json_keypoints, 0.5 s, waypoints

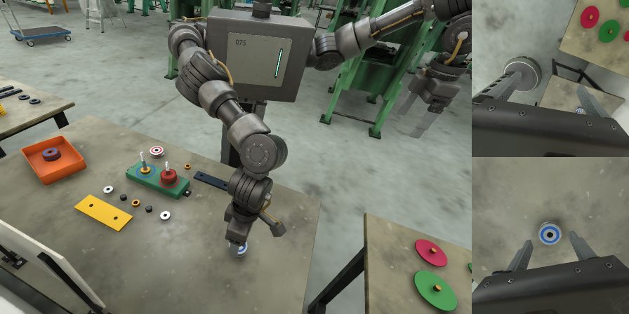R 643 -38 58, 0 0 -100, 93 -37 0, 72. L 440 389 338, 0 0 -100, 96 -28 0, 110. Base. Camera 956 -103 612, -76 7 -65, 0 100 10
{"right": {"points": [644.0, -37.9, 178.4, 600.7, -20.5, 58.6, 686.3, -54.7, 58.2]}, "left": {"points": [440.2, 389.0, 458.3, 502.5, 371.0, 338.2, 377.6, 407.1, 338.4]}, "base": [0.0, 0.0, 0.000]}

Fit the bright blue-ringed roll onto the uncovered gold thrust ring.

{"right": {"points": [642.8, -37.3, 136.5, 600.0, -20.0, 16.5, 685.6, -54.1, 16.4]}, "left": {"points": [440.1, 389.5, 458.1, 502.4, 371.4, 338.0, 377.5, 407.5, 338.2]}}
